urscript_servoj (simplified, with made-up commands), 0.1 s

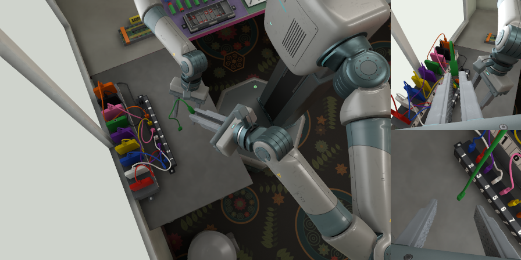R joints 70 25 -95 126 46 -77 58, 485 23 130, 29 30 -91, 72 -69 0, 64. L joints 80 67 -70 143 79 -46 21, 483 124 410, 40 -72 -56, -87 -49 0, 11. Torso joints 805. Base. Camera 609 388 1226, -12 -27 -96, -91 42 0
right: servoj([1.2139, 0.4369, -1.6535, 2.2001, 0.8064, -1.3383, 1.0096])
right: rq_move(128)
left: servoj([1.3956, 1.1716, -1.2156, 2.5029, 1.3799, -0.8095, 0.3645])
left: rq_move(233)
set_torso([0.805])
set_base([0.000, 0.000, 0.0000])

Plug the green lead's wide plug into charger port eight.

left: servoj([1.3954, 1.1717, -1.2156, 2.5031, 1.3788, -0.8091, 0.3647])
left: rq_move(254)
set_base([0.000, 0.000, 0.0002])
